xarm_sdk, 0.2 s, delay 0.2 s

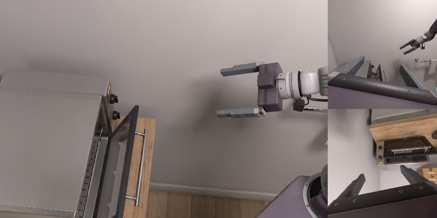R 423 -166 1248, 71 50 -50, -65 74 -18, 110. L 307 296 1320, 63 -77 -7, -76 -59 -28, 110. Camera 132 320 1983, 40 -38 -84, -65 -76 3
right.set_servo_cartesian([422.7, -165.6, 1248.0, -159.8, 58.0, -121.1])
right.set_gripper_position(850)
left.set_servo_cartesian([306.7, 296.3, 1319.9, -103.8, -73.5, -127.6])
left.set_gripper_position(850)

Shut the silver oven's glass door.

right.set_servo_cartesian([423.0, -165.5, 1223.1, -159.8, 58.0, -121.1])
left.set_servo_cartesian([306.9, 296.4, 1295.1, -104.0, -73.5, -127.4])
